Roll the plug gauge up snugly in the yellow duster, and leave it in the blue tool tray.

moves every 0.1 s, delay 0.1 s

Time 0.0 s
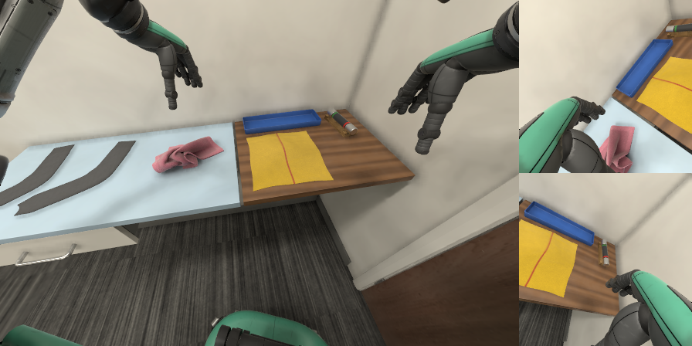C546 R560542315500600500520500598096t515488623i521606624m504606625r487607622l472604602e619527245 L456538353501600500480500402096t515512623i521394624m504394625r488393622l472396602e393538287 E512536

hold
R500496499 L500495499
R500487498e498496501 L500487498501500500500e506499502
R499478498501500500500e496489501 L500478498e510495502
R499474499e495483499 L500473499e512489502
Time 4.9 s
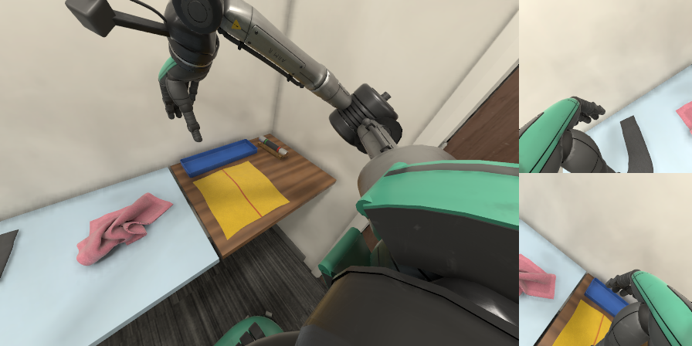C541 R464545335500600500435500576096t515488623i521606624m504606625r487607622l472604602e554533337 L370542276500600501565500424096t515512623i521394624m504394625r488393622l472396602e387550193 E459537

hold
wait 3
R499500498499500501500
R496502496496500503500
R493503492493500505500
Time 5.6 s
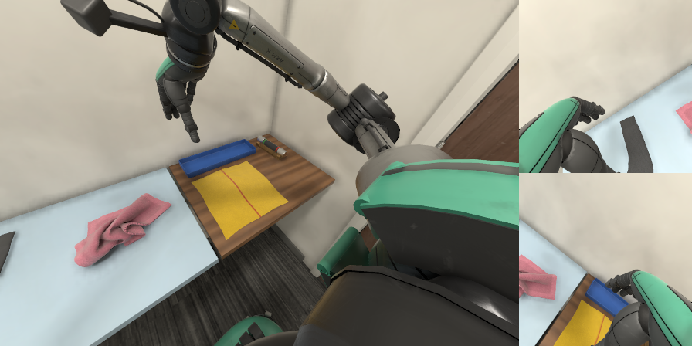C541 R463545334499600499434501576096t515488623i521606624m504606625r487607622l472604602e553533337 L370542275500600501566500425096t515512623i521394624m504394625r488393622l472396602e388550192 E459537

R489503489489501507500
R486503484485501510500e504506500
R483503480481502512500e504505499
R482501476477503514500e505509499
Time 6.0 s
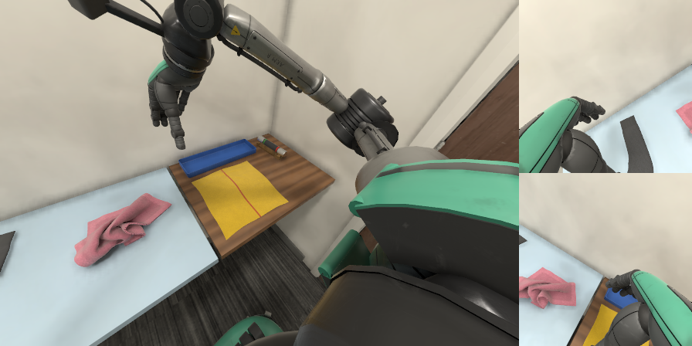C541 R457547328487597480435507576096t515488623i521606624m504606625r487607622l472604602e554535337 L370542275500600501566500425096t515512623i521394624m504394625r488393622l472396602e388549192 E459537

R480497473473505516500e506512499
R480493472468506516500e506512498
R479486472463507517500e507512498
R481479474457509517500e508513497
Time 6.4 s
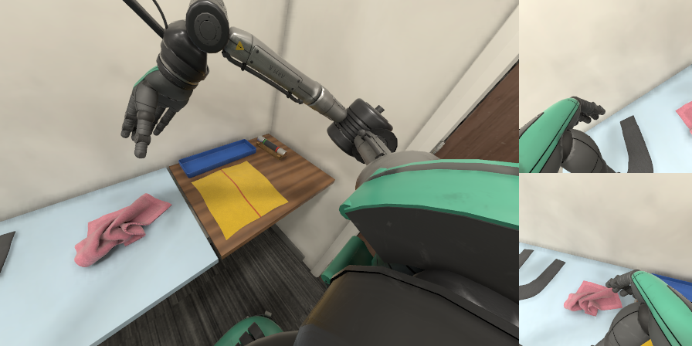C541 R447544315464575444437525574096t515488623i521606624m504606625r487607622l472604602e555540336 L370542275500600501566500425096t515512623i521394624m504394625r488393622l472396602e388550192 E459537

R483473478452511516500e508516497
R485463486448512515500e509514496
R488459497443513514500e510515495
R491456510438514513500e511515494
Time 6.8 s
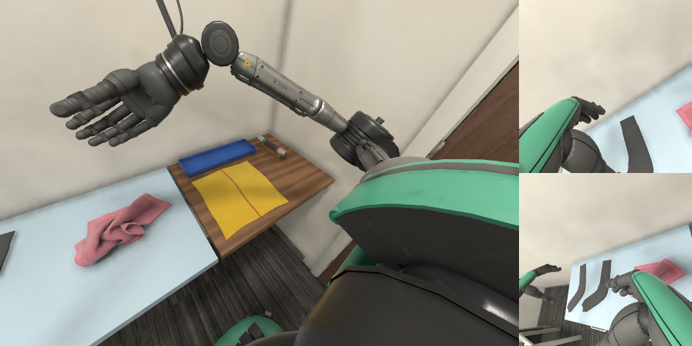C541 R439529306441512420439558553096t515488623i521606624m504606625r487607622l472604602e559546335 L370542275500600501566500425096t515512623i521394624m504394625r488393622l472396602e388550192 E459537

R496457525435513512500e511515494
R501459539432513511500
R506465552429512511500
R511474561426510512500
